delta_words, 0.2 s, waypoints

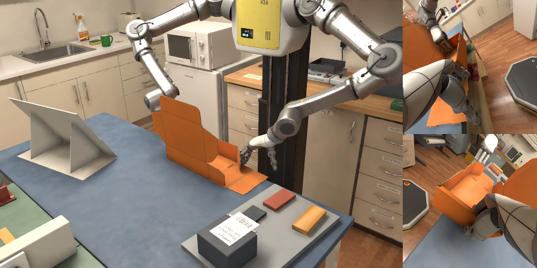R -142 732 1316, -6 100 4, 74 7 -67, 3, tips 17 39 133, 24 59 133, 7 59 135, -12 58 131. L 184 724 1168, 3 100 5, 87 0 -50, 104, tips 9 10 133, 25 -112 135, 7 -112 135, -11 -113 131. Base. Camera 1592, -3 45 89, 100 6 0

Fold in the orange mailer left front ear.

R right 1 down 11 away 3 tipaway 0 close 3t504532485i499490496m499490496r500497499 L left 30 up 2 near 14 tipaway 2 cw 6 tipright 1t500500500i500500500m500500500r499499500 B500500500
